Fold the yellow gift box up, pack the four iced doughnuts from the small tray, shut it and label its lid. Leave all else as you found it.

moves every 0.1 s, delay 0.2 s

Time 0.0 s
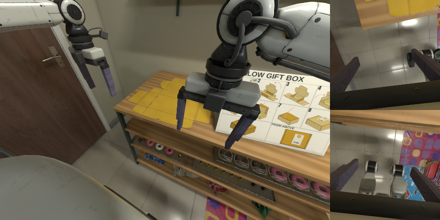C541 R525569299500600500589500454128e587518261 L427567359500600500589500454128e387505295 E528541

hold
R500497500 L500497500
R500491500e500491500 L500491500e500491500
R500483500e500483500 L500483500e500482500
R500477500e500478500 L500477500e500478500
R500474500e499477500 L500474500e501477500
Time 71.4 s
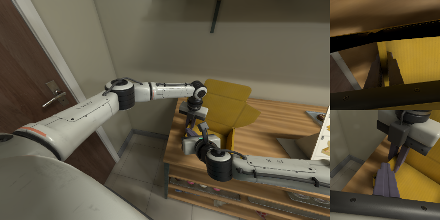C541 R525610338489553584599500512000e598546256 L532628352501600500589500454012e462550327 E528541

R536480454488505510509e539472456
R538484452485506506526e530466457 L501501499500499501500
R540486453482507500500e520460461 L502501494500495501495
R543488453480507495531e511459465 L505501488499491500495
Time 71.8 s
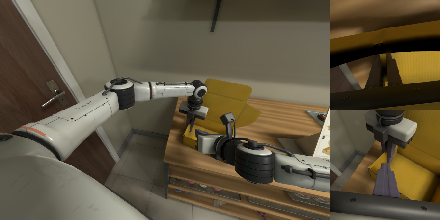C541 R535599325486564576599513507006e610534244 L532627352501600500589500454009e461550326 E528541

R545487455481508493500 L509501482499487500495
R546483461485510492540 L513501477500484500500
R550475477494512493527 L516501473500482500500
R554468492503514494513e508490463 L519500471499480500500
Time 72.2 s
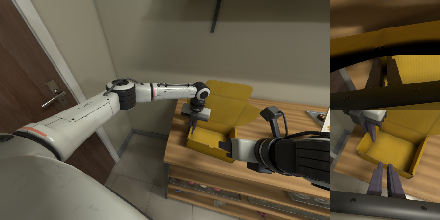C541 R554593305496582557599509493022e618518226 L535628347500600500594500466009e463550326 E528541

R556465499508516494500e507493464 L521500469499478500500
R556464500509516494508e505497467 L523501468499478500500
R555464500509516494500e504500470 L524501468500478500500
R555463500509516494508e502501475 L525500468499479500500
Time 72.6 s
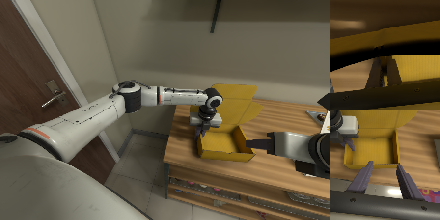C541 R577580299515581557596501472057e621514210 L543628334500600500600500496009e469551324 E528541

R555463500509516494500e502501478 L524500471499481500500
R554463499509516494508e502502480 L523500475500483500500
R554463499509516494500e501502485 L519501480500486499500
R551466499508514495500e500501489 L515501485500489499511
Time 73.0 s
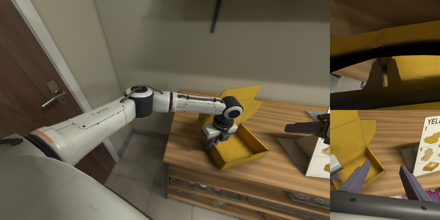C541 R602563299536570561587499450073e623514198 L553628321500600500596500528009e479553319 E528541

R531479499505509496500 L508500492
L503500497499499500500
hold
hold
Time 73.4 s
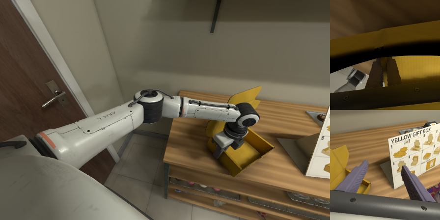C541 R622550298552561560575500434081e623515192 L560628314500600501590500544012e485553315 E528541

R500501500
R500500500
hold
L500499500500500500503
L500495500
L500487500
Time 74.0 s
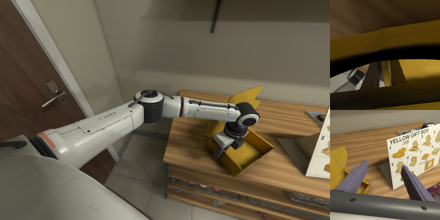C541 R622549298553560560575500434081e623515193 L560628314500600500590500543020e485553315 E528541

L500472501e499483504
L499458500e499476505
L497452500501504499500e494474507
L494451499501510498507
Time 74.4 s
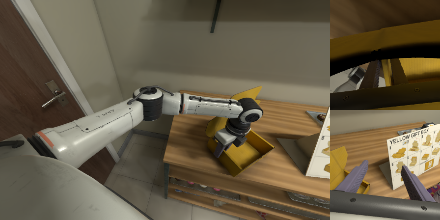C541 R622549298553560560575500434081e623514193 L560621314500600500590500544023e485549316 E528541

L486451498503520496500
L477452498504528494505
L468458498505532493500
L462464499505533493504
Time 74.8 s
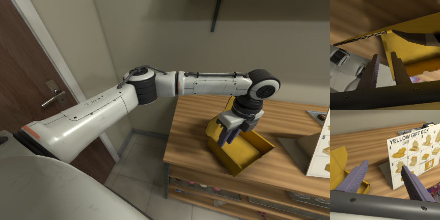C541 R622549298553560560575500434081e622514193 L557598313504600503596495528030e479537320 E528541

L457469500505533494500
L453473502505534495500e443493511
L452477506504534496500
L452481510504533496500
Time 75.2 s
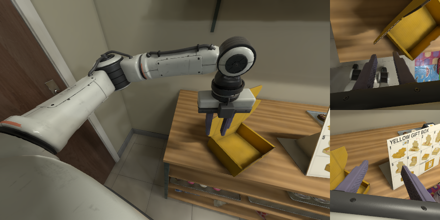C541 R622549298553560560575500434081e623514193 L541581313518598506596484478039e458532328 E528541

L453485513504531497500
L458487513503527497500
L475493508501517499500
L492499503
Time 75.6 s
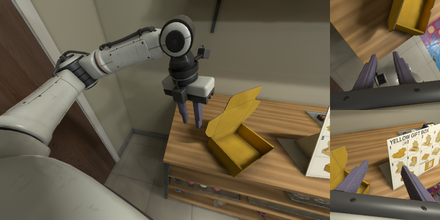C541 R622549298553560560575500434081e623515192 L519573317527596502572481433039e431533329 E528541

L500501501
hold
hold
hold
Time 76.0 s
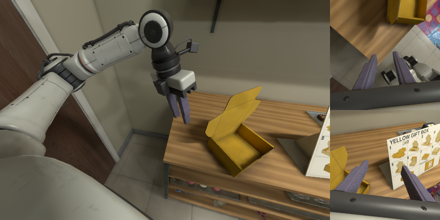C541 R622549298553560560575500434081e623515193 L513571319528596499561481423039e424535327 E528541

hold
L500500499
hold
hold
hold
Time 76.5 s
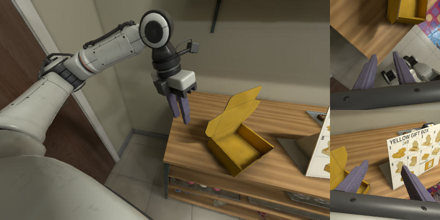C541 R622549298553560560575500434081e623515193 L513571319528596499561481423039e424535328 E528541

R500498500 L500497500
R500492500e500492499 L500491500e499490500
R500484500e500483499 L500484500e499482500
R500482500e500481499 L500483500e499481500
R500487500e500486500 L500487500e499486500
